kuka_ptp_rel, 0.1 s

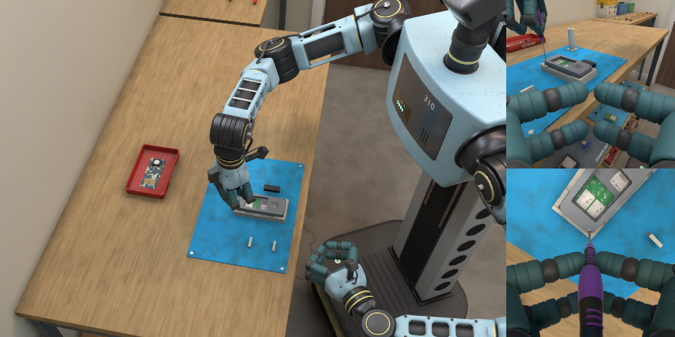R joints 70 15 -66 79 -114 102 134, 521 -43 77, 2 2 -100, -21 98 1, 3, tips 18 -10 107, 19 9 107, -19 5 109, -19 -4 109. L joints -8 63 -18 112 145 -55 -11, 375 142 76, 11 -99 -12, -99 -11 0, 3, tips 19 10 109, 19 -10 109, -19 -10 109, -19 10 109. Torso joints 654. Base. Camera 707 680 1135, -19 -59 -79, -95 31 0

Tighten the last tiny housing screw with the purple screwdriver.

R: PTP_REL {A1 -0.24, A2 0.08, A3 0.27, A4 0.24, A5 -0.45, A6 0.27, A7 3.76}
R: GRIP(0.0)
L: GRIP(3.3)
